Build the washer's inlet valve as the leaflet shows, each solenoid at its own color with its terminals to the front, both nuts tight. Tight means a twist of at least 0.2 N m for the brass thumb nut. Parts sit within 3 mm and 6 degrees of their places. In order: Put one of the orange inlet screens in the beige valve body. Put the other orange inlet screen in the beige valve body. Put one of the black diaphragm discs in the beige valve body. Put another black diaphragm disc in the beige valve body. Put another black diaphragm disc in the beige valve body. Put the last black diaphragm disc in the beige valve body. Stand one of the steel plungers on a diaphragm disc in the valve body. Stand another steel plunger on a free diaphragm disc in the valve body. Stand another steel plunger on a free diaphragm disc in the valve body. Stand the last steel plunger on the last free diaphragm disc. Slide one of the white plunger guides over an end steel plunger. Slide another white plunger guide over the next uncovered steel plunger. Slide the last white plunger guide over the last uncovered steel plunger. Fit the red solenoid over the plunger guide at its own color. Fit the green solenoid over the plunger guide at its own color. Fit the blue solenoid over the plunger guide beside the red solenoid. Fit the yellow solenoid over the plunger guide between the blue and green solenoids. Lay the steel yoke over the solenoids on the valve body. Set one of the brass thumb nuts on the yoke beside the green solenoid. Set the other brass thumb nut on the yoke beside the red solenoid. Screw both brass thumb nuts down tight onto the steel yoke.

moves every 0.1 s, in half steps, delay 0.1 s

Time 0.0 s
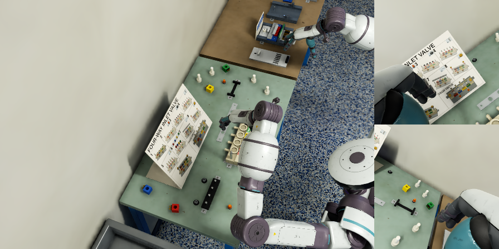C555 R606865607500600499412500548119t521486652i530630654m506630655e729865583 L527869497500600499588500452119t521514652i530370654m506370654e526874388

hold
R500498500 L500498500
R502492500e502492500 L502492500e495502507
R502482500e503482497 L502482500e493502514
R502474498e505472497 L502474500e495496513
R502468498e505464497 L502468498e498486511
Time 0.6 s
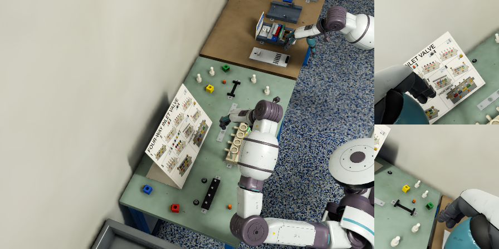C555 R606863607500600499412500548119t521486652i530630654m506630655e729862582 L527867497500600499588500452119t521514652i530370654m506370654e526874390

R502460498e507456494 L502462498e500478510
R502456500e506450492 L502456498e503472512
R502450500e505446493 L502450500e505468513
R502444500500500502500e504442491 L500444502500500502500e505464513
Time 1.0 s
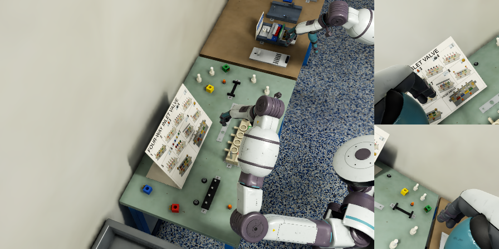C555 R607854607500600499412500548119t521486652i530630654m506630655e730851581 L527858497500600500588500452119t521514652i530370654m506370654e526868393

R500450500e505446493 L500450500e506464509
R500454500e505450493 L500456500e505466505
R500462500e503454495 L500462500e505466503
R500460500e503454495 L500462500e505466505
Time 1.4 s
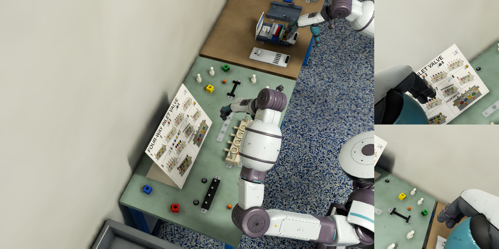C555 R607843606499600499412500548119t521486652i530630654m506630655e731840579 L528847497499600500588501452119t521514652i530370654m506370654e527861394

R500462500e503454495 L500462500e505466503
R500460500e503452495 L500458500e505466505
R500458500e503452495 L500456500e505464505
R500458500e501452496 L500458500e505464503
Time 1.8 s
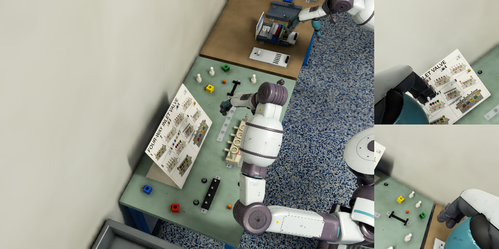C555 R607835606499600499412500548119t521486652i530630654m506630655e731830578 L528839497499600500587501452119t521514652i530370654m506370654e528853395

R500456502e501452496 L500458500e505464505
R500458502e501452496 L498460500e505464503
R498456500e501452494 L498456500e505462505
R498458500e499454496 L500458500e505464505
